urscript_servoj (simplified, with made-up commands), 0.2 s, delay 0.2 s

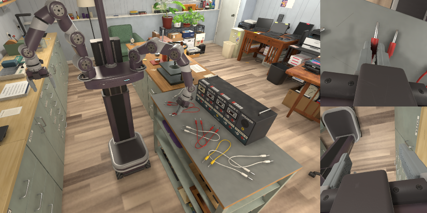R joints 70 0 6 131 0 43 -70, 151 -434 357, 0 0 -100, 0 -100 0, 94. L joints 45 60 27 74 31 39 -157, 368 396 47, 5 -42 -91, -99 -10 0, 13. Torso joints 880. Base. Camera 1233 -122 889, -73 31 -62, 39 92 0
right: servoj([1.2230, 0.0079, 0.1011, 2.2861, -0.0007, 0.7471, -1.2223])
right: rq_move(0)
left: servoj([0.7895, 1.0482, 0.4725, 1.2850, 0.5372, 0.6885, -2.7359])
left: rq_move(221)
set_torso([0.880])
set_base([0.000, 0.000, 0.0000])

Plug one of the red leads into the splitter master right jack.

left: servoj([0.8004, 0.6680, 0.5139, 1.5891, 0.6474, 0.5792, -2.4516])
left: rq_move(255)
